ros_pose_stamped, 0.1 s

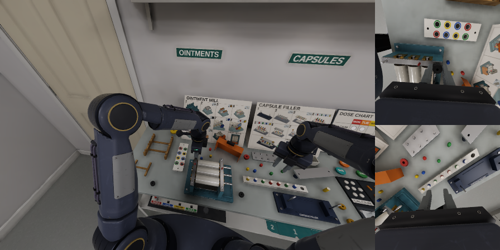R 410 -340 174, 0 0 -100, -50 -87 0, 30. L 443 37 132, 0 0 -100, 100 0 0, 24. Base. Camera 54 14 707, 71 13 -69, 18 -98 0
right_pose: {position: {x: 0.4103, y: -0.3401, z: 0.1740}, orientation: {x: 0.966, y: -0.258, z: -0.001, w: 0.001}}
right_gripper: {position: 0.0297}
left_pose: {position: {x: 0.4434, y: 0.0373, z: 0.1316}, orientation: {x: -0.708, y: -0.706, z: 0.000, w: 0.002}}
left_gripper: {position: 0.0238}
base: {forward: 0.0000, left: 0.0000, turn_left: 0.000}

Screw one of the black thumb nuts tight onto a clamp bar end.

right_pose: {position: {x: 0.4102, y: -0.3401, z: 0.1740}, orientation: {x: 0.966, y: -0.258, z: -0.002, w: 0.001}}
left_pose: {position: {x: 0.4434, y: 0.0375, z: 0.1264}, orientation: {x: -0.708, y: -0.706, z: 0.000, w: 0.002}}
left_gripper: {position: 0.0001}
base: {forward: 0.0000, left: 0.0001, turn_left: 0.000}
